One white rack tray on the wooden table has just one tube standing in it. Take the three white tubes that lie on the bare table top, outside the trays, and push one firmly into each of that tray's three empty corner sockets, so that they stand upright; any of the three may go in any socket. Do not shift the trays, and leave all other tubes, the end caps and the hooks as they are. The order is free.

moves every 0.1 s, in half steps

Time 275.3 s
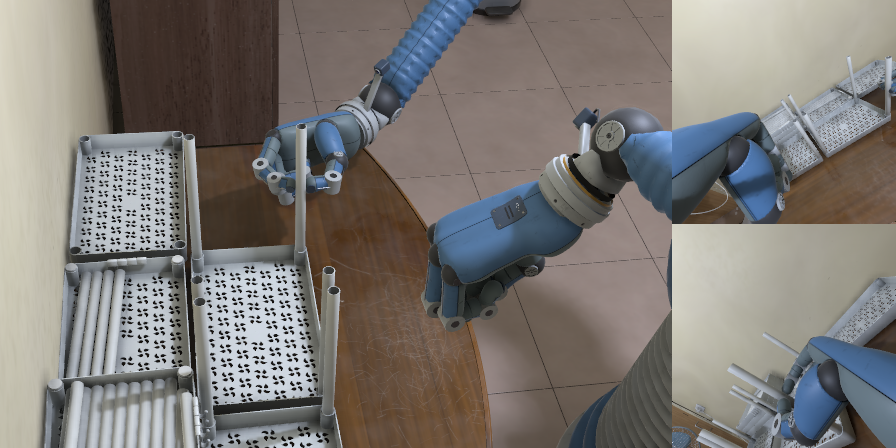C542 R498778586501501400400505499002t531554676i533593678m511572601r481569590e600713700 L554741485500600500599500515000t537430629i532424698m510430620r482435606e654666401

R501490502t500493500i499508500m500499505r500498504
R502488508t499494500i499507500m500498511r500498508
R502486519501500502500t499497500m500498512r500498508
R508474532m500500510r500499509
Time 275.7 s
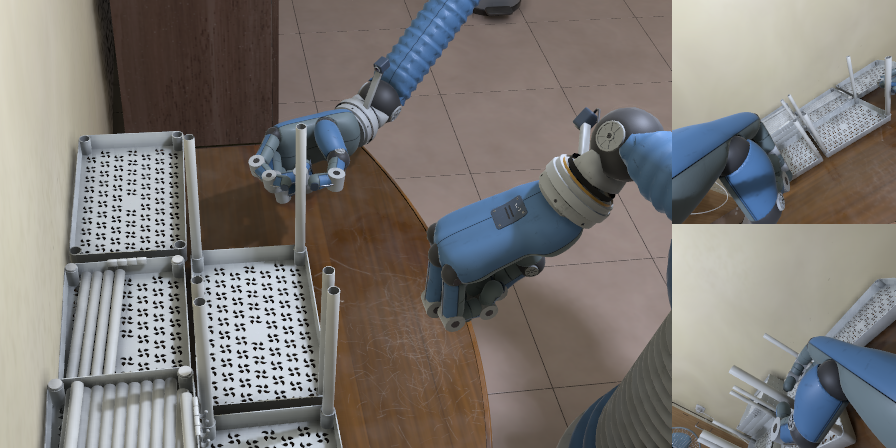C542 R498777587501501400400505499011t530548676i532601678m511569612r482567597e600713701 L554741485500600500599500515000t537430629i532424698m510430620r482435606e654666401

R512456541499500503500m500501507r500498508
R522424538499500503500m500500504r500498507
R529398529m500500503
R535374515500500504500
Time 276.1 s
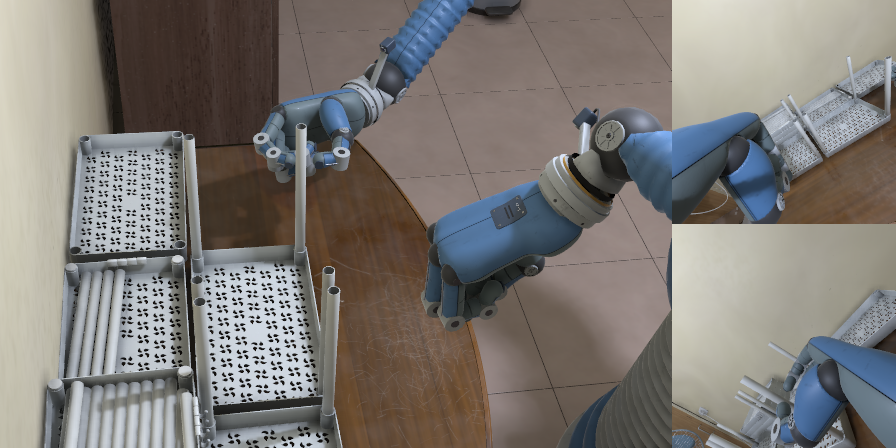C542 R499770592500500400400504500011t530548676i532601678m511570618r482565605e605707708 L554741485500600500599500515000t537430629i532424698m510430620r482435606e654666401

R537364505500498504500
R532362494498498505500
R526370484
R517402466
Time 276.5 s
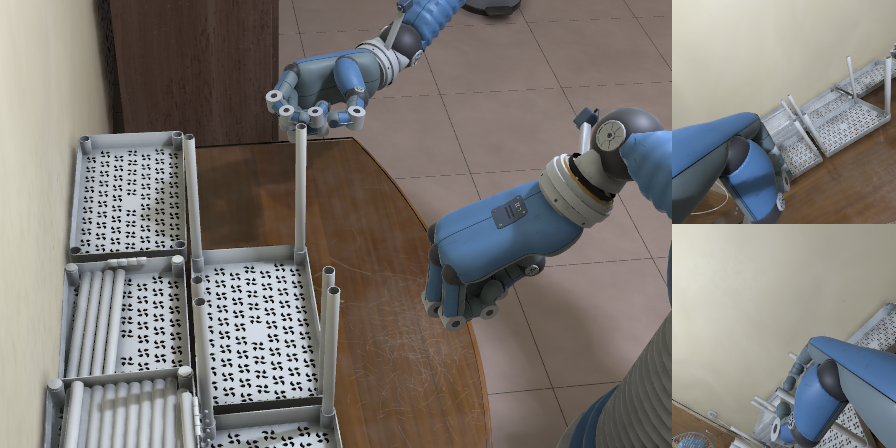C542 R505747593500500400400502500011t530548676i532601678m511570619r482564606e613698716 L554741485500600500599500515000t537430629i532424698m510430620r482435606e654666401

R511438451500498504500
R505474449
R503494459
R504502474
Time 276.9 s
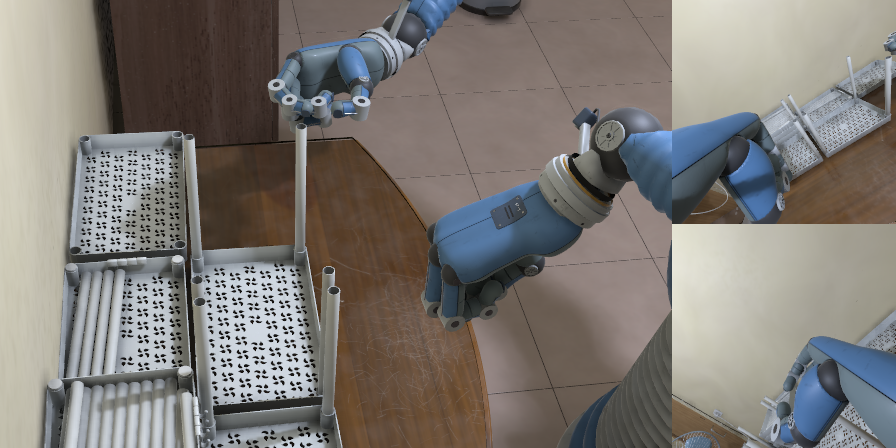C542 R506740586501501400400500499011t530549676i532601678m511570619r482564606e612696716 L554741485500600500599500515000t537430629i532424698m510430620r482435606e654666401

R504502489
hold
hold
hold
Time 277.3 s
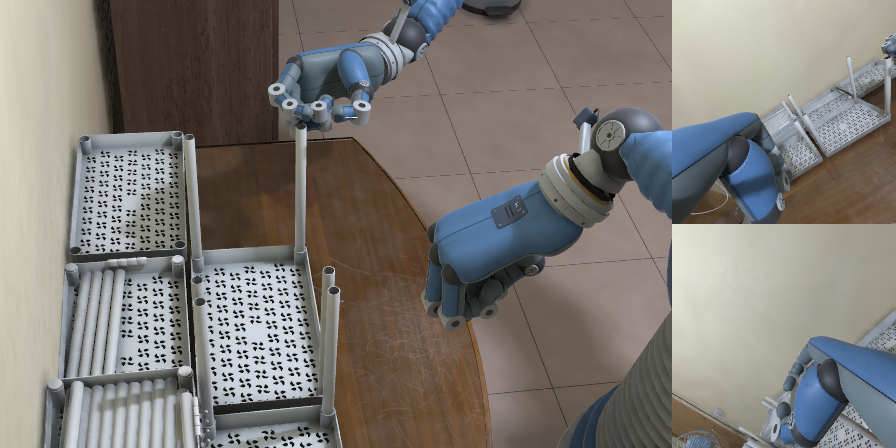C542 R506740585501500400400500499011t530548676i532601678m511570619r482564606e612697715 L554741485500600500599500515000t537430629i532424698m510430620r482435606e654666401

R503508497
R502518495
R502524495
R503520497
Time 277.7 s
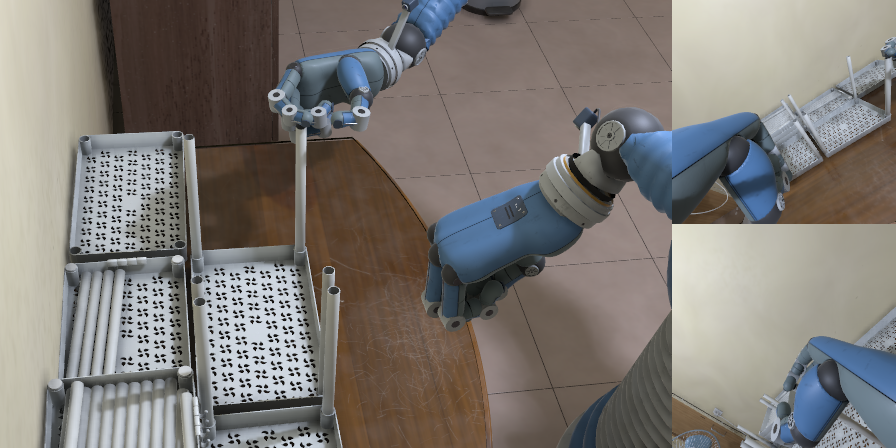C542 R506743584501500400400500499011t530548676i532601678m511570619r482564606e611698714 L554741485500600500599500515000t537430629i532424698m510430620r482435606e654666401

R503514497
R504510498
R504512500
R504514500499500498500
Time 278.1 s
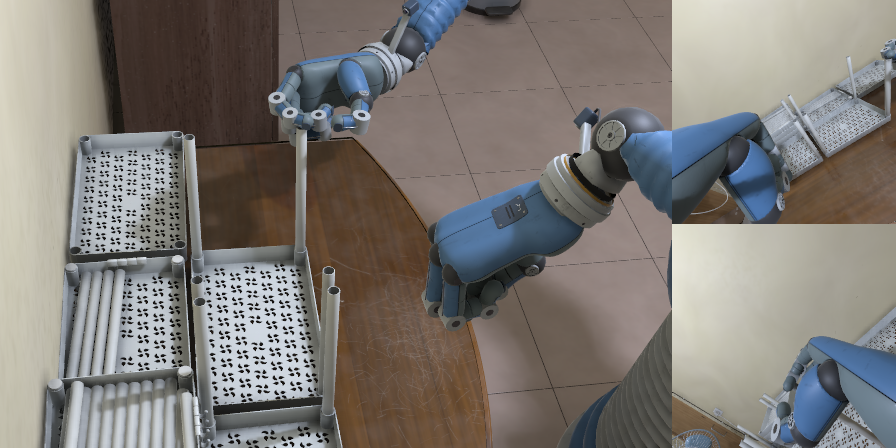C542 R506744584501500400400499499011t530548676i532601678m511570619r482564606e610699714 L554741485500600500599500515000t537430629i532424698m510430620r482435606e654666401

R504518500
R504520500i499500501
R504522500i499501501
R504522500
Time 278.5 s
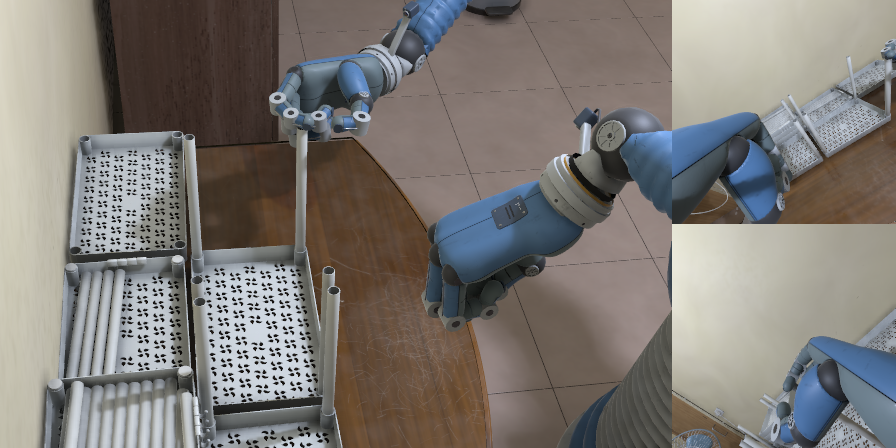C542 R506745584501500400400497499010t530548676i532601678m511570619r482564606e610700713 L554741485500600500599500515000t537430629i532424698m510430620r482435606e654666401

R504522500
hold
Ri498502500
hold
Ri497502501
hold
R505524502
R508528503
R508532503
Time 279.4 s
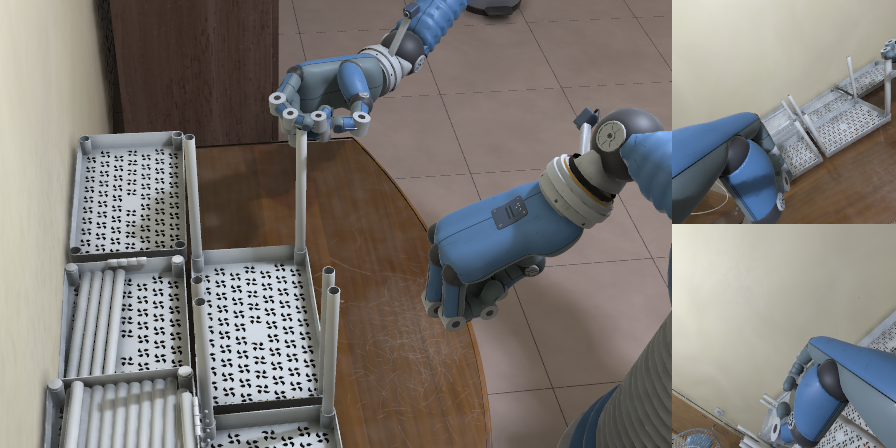C542 R506745584501500400400496499011t530549676i532601679m511570619r482564606e610700713 L554741485500600500599500515000t537430629i532424698m510430620r482435606e654666401

R509536505
R509540505
R507544506
R507546506i497502500
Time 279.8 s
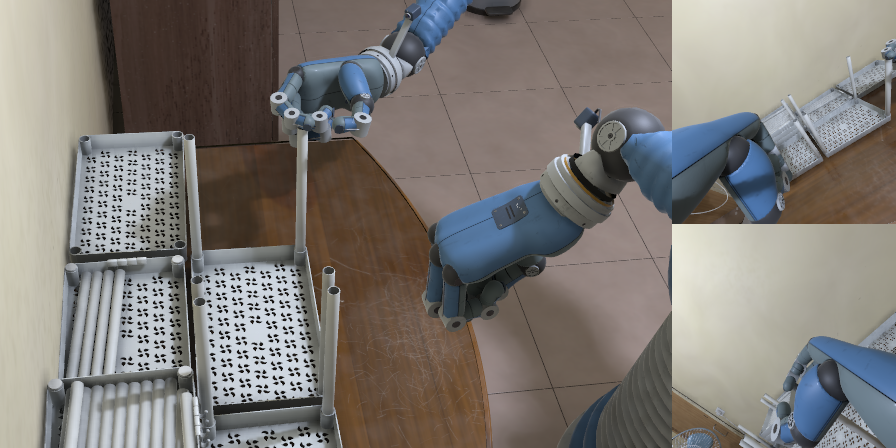C542 R507745584501499400400495499011t530549676i532601679m511570619r482564606e610701713 L554741485500600500599500515000t537430629i532424698m510430620r482435606e654666401

R507550506
R507552506
hold
Ri496502501
